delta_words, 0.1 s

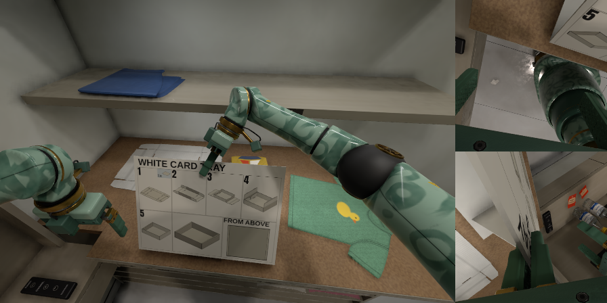R -63 354 337, -51 77 -38, -10 -49 -87, 3. L -311 416 200, 0 100 0, 100 0 -2, 110. Base. Head 6 40. Camera 623, 0 65 76, 100 0 0

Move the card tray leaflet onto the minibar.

R right 19 up 17 near 11 tipnear 1 cw 1 close 2 L right 0 B500500500
